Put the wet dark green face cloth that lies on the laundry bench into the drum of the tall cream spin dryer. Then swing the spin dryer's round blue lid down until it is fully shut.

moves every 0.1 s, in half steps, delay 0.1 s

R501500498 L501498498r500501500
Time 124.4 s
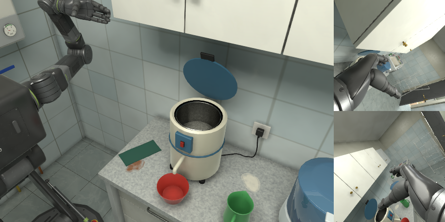C539 R387560357571510570570478432096t515488623i521606624m504606625r487607622l472604602e325617286 L431575482548506412413489452096t515512623i521394624m504394625r487393622l472396602e390642541

L503504495502500501500t500494501i500506501m500506500r500506500l500504502
L505512495507502504500t500489501i500511501m500512500r500512500l500509504
L510528493515504510500t500489501i500512501m500512500r500512500
L514542492521508517500t500494500i500506500m500511500r500510500
L518556489527510522500t500495500i500504500m500505500l501505502
L517564487531512522500t500495500i500502500m500501500
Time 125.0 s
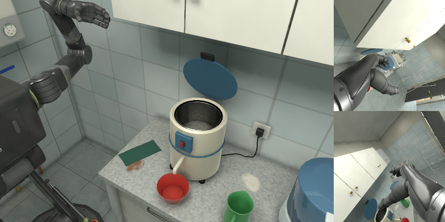C539 R387561357571510570570478432096t515488623i521606624m504606625r487607622l472604602e325617286 L432582481543520412412487454078t515500624i521407626m504408625r488408622l472404606e390643541

L517566487531512522500t500484501i500508501m500503500
L518568489532512524500t500497500i500501500m500501500l500501501
L520570488532514526500t500490500i500505500m500505500
L520570488532514524500t500506499i500498499m500499500e476488503
L520572488530516525500m500499500e476488503
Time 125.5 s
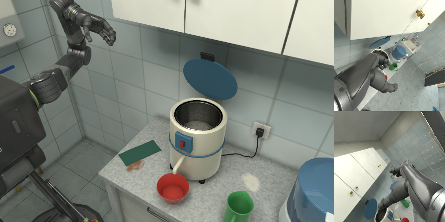C539 R387561357571510570570478432096t515488623i521606624m504606625r487607622l472604602e325617286 L436601479526550418411480460062t515489625i521413626m504412625r488409622l472408608e388642541

L518572489530516525500e468480503
L518572489530516525500e476478503
L520574490529516523500e492482500
L520576490529516523500
L520578490530516525500e500474500
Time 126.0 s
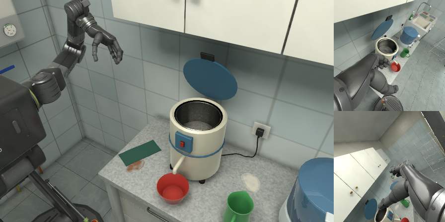C539 R387560357571510570570478432096t515488623i521606624m504606625r487607622l472604602e325617286 L439621478501573432410471467070t515495624i521410625m504410625r488409622l473408608e384638542

L518578491530516525500e496468501
L519580493528516525500e506474500
L519584495527518523500e522480496
L522586498527518523500e530486496
L523590502529518523500e534490497
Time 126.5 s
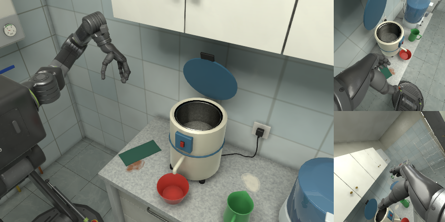C539 R387561357571510570570478432096t515488623i521606624m504606625r487607622l472604602e325617286 L443643477475585453413459471070t515496624i521410625m504410625r488409622l473408608e387631541

L522594504529520521500
L521596509530520519500
L522596512532520516500
L523598514534520511500
L523596514535520505500
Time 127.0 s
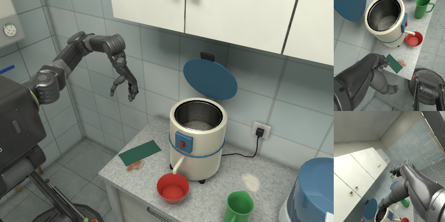C539 R387561358571510570570478432096t515488623i521606624m504606625r487607622l472604602e324617286 L448667481454587482417451474070t515496624i521410625m504410625r488409622l473408608e397628539

L521592515535522500500
L520588513534524497500
L520586513534524497500
L520584513532526495500
L520580511530526496500
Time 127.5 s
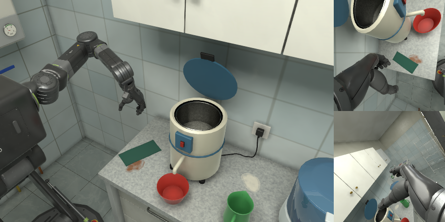C539 R387561357571510570570478432096t515488623i521606624m504606625r487607622l472604602e324617286 L453691487454587518412458478070t515496624i521410625m504410625r488409622l473408608e409629536

L515580510530528496500
L513582509528530496500
L509586510524534497500
L505586511520536497500
L502588514515536496500
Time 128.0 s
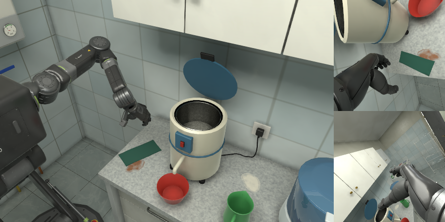C539 R387561357571510570570478432096t515488623i521606624m504606625r487607622l472604602e324617286 L457712491465580549407463493070t515496624i521410625m504410625r488409622l473408608e419635531

L500586516508536492500
L499582519501536487500
L497578519493536483500
L493574521486534481500
L491574519483530478500
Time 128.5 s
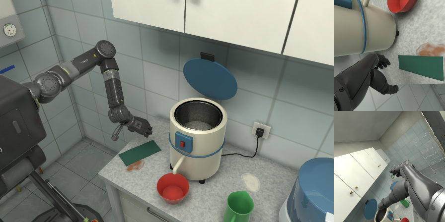C539 R387561357571510570570478432096t515488623i521606624m504606625r487607622l472604602e324617286 L458734496491580559406473522070t515496624i521410625m504410625r488409622l472408608e420636530

L493574519480524474500
L489582513480522474500
L491584511484518473500
L488576503490514478500
L491556498494510485500
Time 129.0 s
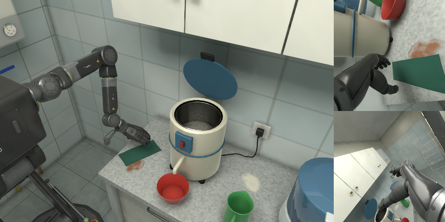C539 R387561357571510570570478432096t515488623i521606624m504606625r487607622l472604602e324617286 L456755500519587546410497543070t515496624i521410625m504410625r488409622l472408608e424645528

L495530497497506490500
L499510498
hold
hold
hold
hold
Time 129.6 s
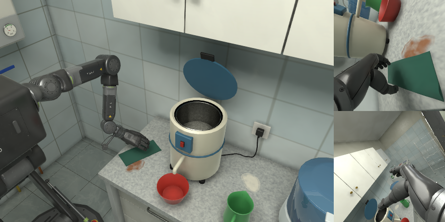C539 R387561357571510570570478432096t515488623i521606624m504606625r487607622l472604602e325617286 L455761500525586543411503546070t515496624i521410625m504410625r488409622l472408608e425650527

hold
L501496498
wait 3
L502510499
L502526499
L499526498
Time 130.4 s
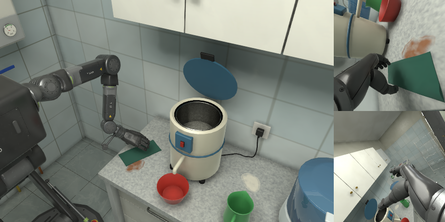C539 R387561357571510570570478432096t515488623i521606624m504606625r487607622l472604602e324617286 L456762500525586543411503546070t515496624i521410625m504410625r488409622l472408608e425651526

L499514498
hold
hold
hold
L500500500
L500502500
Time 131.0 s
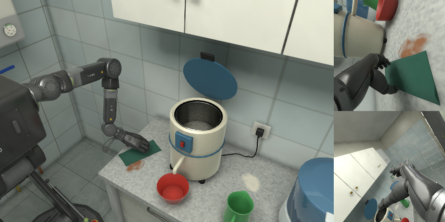C539 R387561357571510570570478432096t515488623i521606624m504606625r487607622l472604602e324617286 L455765500525586543411503546070t515496624i521410625m504410625r488409622l472408608e425653525

hold
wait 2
L501500498
hold
L501502498
hold
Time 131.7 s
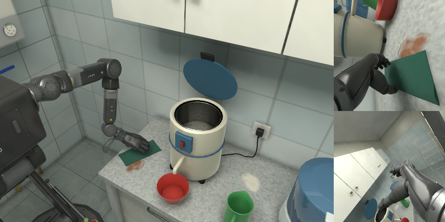C539 R387561357571510570570478432096t515488623i521606624m504606625r487607622l472604602e324617286 L455766500525586543411503546070t515496624i521410625m504410625r488409622l472408608e426654525

hold
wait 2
L499500498
L499502498
hold
hold
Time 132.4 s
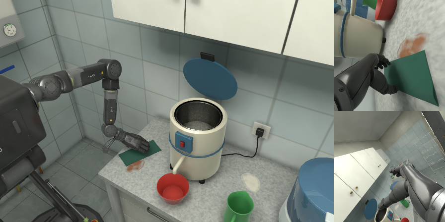C539 R387561357571510570570478432096t515488623i521606624m504606625r487607622l472604602e324617286 L455766499525586543411503546070t515496624i521410625m504410625r488409622l472408608e426654525

hold
L500500500
hold
L501502498
L501502498
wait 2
Lt500498500i500502500m500501500
Lt500494500i500506500m500505500r500505500l500504501
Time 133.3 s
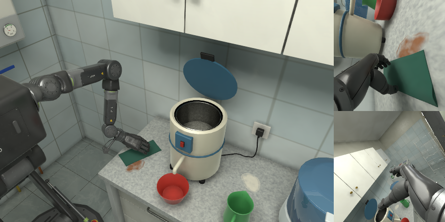C539 R387561357571510570570478432096t515488623i521606624m504606625r487607622l472604602e324617286 L455767499525586543411503546070t515495624i521411625m504410625r488409622l472408608e426655525

Lt500494500
Lt500494500i500506500m500505500r500505500l500506501
Lt500495500i500506500m500505500r500505500l500505500
Lt500496500i500505500m500505500r500505500l500504500
Lt500496500i500505500m500505500r500505500l500503500
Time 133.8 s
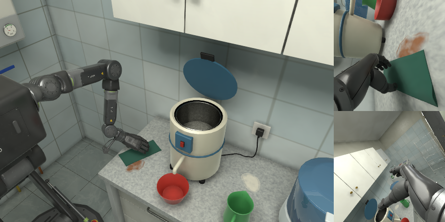C539 R387561357571510570570478432096t515488623i521606624m504606625r487607622l472604602e324617286 L455767500525586543411503546053t515487624i521420625m504418625r488417622l473417609e426655525

Lt500496500i500505500m500505500r500505500l500504500
Lt500496500i500505500m500505500r500505500
Lt500496500i500505500m500505500r500505500l500503500
Lt500496500i500504500m500505500r500505500l500504500
Li500504500m500505500r500505500
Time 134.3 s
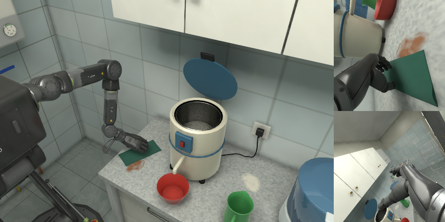C539 R387561357571510570570478432096t515488623i521606624m504606625r487607622l472604602e324617286 L455767500525586543411503546040t515482624i521427625m504426625r488425622l473422610e426655525

Lt500497500i500504500m500505500r500505500l500504500
Lt500497500i500504500m500505500r500505500l500504500
Lt500496500i500504500m500505500r500505500l500504500
Li500504500m500505500r500505500l500504500
Lt500496500i500504500m500505500r500505500l500504500
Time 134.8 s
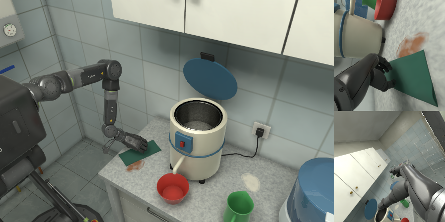C539 R387561357571510570570478432096t515488623i521606624m504606625r487607622l472604602e324617286 L455767500525586543411503546029t515477624i521433625m504433625r488432622l472428609e426655525

Lt500496500i500504500m500505500r500505500l500505500
Lt500496500i500504500m500505500r500505500l500505500
Lt500496500i500504500m500505500r500505500l500505500
Lt499496500i500505500m500505500r500505500l500506500
Lt499496500i500505500m500505500r500505500l500506500
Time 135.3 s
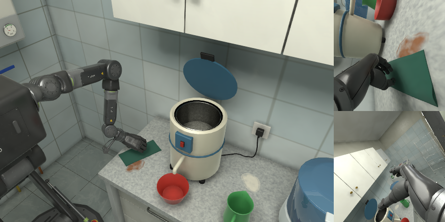C539 R387561357571510570570478432096t515488623i521606624m504606625r487607622l472604602e324617286 L455767500525586543411503546016t515471624i521440625m504441626r488440622l472435610e426655525

Lt500496500i500505500m500505500r500505500l500506500
Lt500496500i500505500m500505500r500505500l500506500
Lt500496500i500505500m500506500r500505500l500506500
Lt500496500i500505500r500505500l500506500
Lt500495500i500504500r500503500
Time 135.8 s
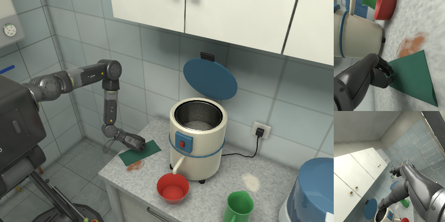C539 R387561357571510570570478432096t515488623i521606624m504606625r487607622l472604602e324617286 L455767500525586543411503546002t515465624i521447626m504449626r488448622l472445610e426655525

L499500498t500495500
L499502498t500495500
Lt500495500
Lt500498500
L502500499t501490497i500506498m500502499
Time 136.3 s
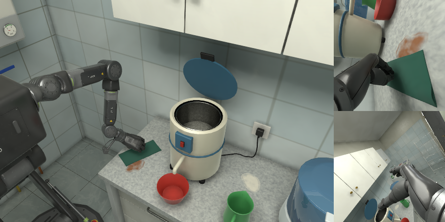C539 R387561357571510570570478432096t515488623i521606624m504606625r487607622l472604602e324617286 L455768499525586543411503546000t515460625i521449626m504450626r488449622l472447610e426655525

Lt502481492i499511495m500505497
Lt502480491i499512495
L499498498t502488495i499508496m500503498
Lt501498499i499503499m501500500
Lt500502500i499501499m500499500r500499500l500499500
Lt500511501i501490502m500488502r499490501l498490502
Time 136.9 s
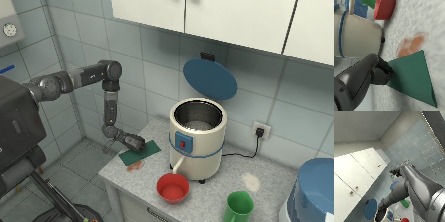C539 R387561357571510570570478432096t515488623i521606624m504606625r487607622l472604602e324617286 L455768499525586543411503546000t515457623i521448626m504451625r488449622l472447610e426656525

Lt500528502i502473502m499475503r499472502l498474502
Lt500536501i500462501m500466501r500469501l500469500
Lt500529499i499472498m500476499r501472498l502474497
Li499485497m501486498l501487497
Lt500505499i499496498m500491498r500492498l502493498
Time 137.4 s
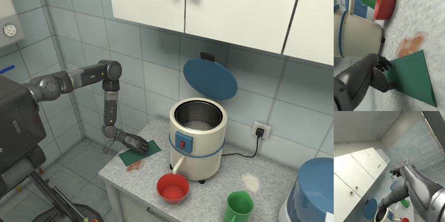C539 R387561357571510570570478432096t515488623i521606624m504606625r487607622l472604602e324617286 L455768499525586543411503546063t515493625i522413626m504417626r487415622l471414610e426656525

Lm500494499r500497500l502498500
Lm500496500l501499500
Ll500499500
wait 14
L499502498
hold
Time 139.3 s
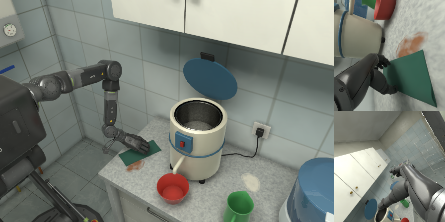C539 R387561357571510570570478432096t515488623i521606624m504606625r487607622l472604602e324617286 L455768499525586543411503546071t514496624i521410625m504410625r487410622l472410609e426656524

L499502498
L502500499
hold
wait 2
L499500498
L499502498
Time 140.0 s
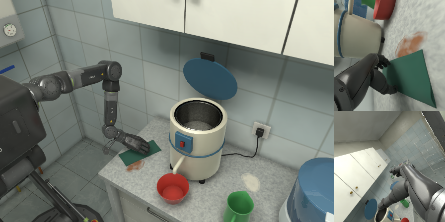C539 R387561357571510570570478432096t515488623i521606624m504606625r487607622l472604602e324617286 L455768500525586543411503546071t515496624i521410625m504410625r487410622l472410609e426656524

hold
hold
L500502500
hold
L499502498
